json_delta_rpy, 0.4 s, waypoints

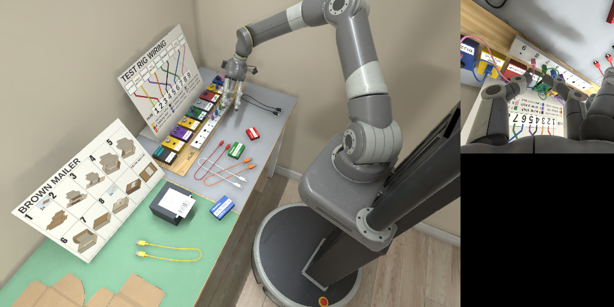R 702 -131 915, 18 29 -94, -73 68 7, 18, tips 0 -22 176, 30 124 157, 0 20 178, -30 122 160. Base. Camera 64 595 1777, 37 -44 -82, -76 -65 0

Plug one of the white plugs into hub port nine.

{"arm": {"position": {"x": -82.1, "y": 40.1, "z": 31.5}, "rotation": {"roll": -13.1, "pitch": 8.0, "yaw": -8.9}, "thumb": {"thumb_x": 0.0, "thumb_y": 0.2, "thumb_z": 0.0}, "index": {"index_x": 0.0, "index_y": 0.3, "index_z": -0.4}, "middle": {"middle_x": 0.0, "middle_y": 0.3, "middle_z": 0.5}, "ring": {"ring_x": 0.0, "ring_y": 3.7, "ring_z": -3.5}}, "base": {"forward": 0.2, "left": 0.0, "turn_left": 0.0}}
